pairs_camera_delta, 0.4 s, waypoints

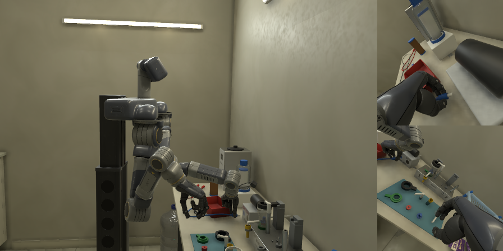R 16 318 1098, -2 99 10, 99 0 14, 23, tips 15 28 124, 24 66 126, 7 66 125, -10 40 66, -21 40 59. L 223 434 1510, 8 99 12, 4 11 -99, 11, tips 16 -33 124, 24 -58 126, 6 -61 125, -10 -41 62, -21 -39 56. Base. Camera 622, 2 -99 -10

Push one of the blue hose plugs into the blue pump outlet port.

R: position x=+0 y=+0 z=+1 rotation rx=+0.0 ry=-0.2 rz=+0.1 grip=-1 thumb thumb_x=+0 thumb_y=+0 thumb_z=+0 index index_x=+0 index_y=+0 index_z=+0 middle middle_x=+0 middle_y=+0 middle_z=+0 little little_x=+0 little_y=+0 little_z=+0 | L: position x=+7 y=-7 z=+2 rotation rx=-0.6 ry=-3.4 rz=+0.5 grip=-11 thumb thumb_x=+2 thumb_y=-18 thumb_z=-6 index index_x=-2 index_y=+10 index_z=-4 middle middle_x=+0 middle_y=+9 middle_z=-3 ring ring_x=+0 ring_y=+0 ring_z=-3 little little_x=+0 little_y=+0 little_z=-3 | base forward=+0 left=+0 turn_left=+0.0
